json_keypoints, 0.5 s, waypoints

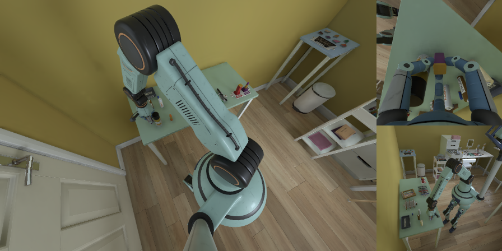R 483 53 63, 0 0 -100, 96 -28 0, 20, tips 0 -19 146, 17 10 146, -14 8 145. Base. Camera 18 165 744, 34 -33 -88, -70 -72 0
{"arm": {"points": [482.3, 53.7, 183.0, 463.5, 59.1, 62.9, 502.1, 47.8, 63.1], "thumb": [0.0, -18.6, 146.1], "index": [16.9, 10.4, 146.3], "middle": [-14.0, 7.6, 145.4]}, "base": [0.0, 0.0, 0.000]}

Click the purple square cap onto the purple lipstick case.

{"arm": {"points": [474.8, 43.4, 372.3, 465.2, 46.8, 252.1, 489.7, 39.7, 252.6], "thumb": [0.0, -3.4, 138.6], "index": [-2.1, -3.6, 133.2], "middle": [3.9, -0.2, 135.6]}}
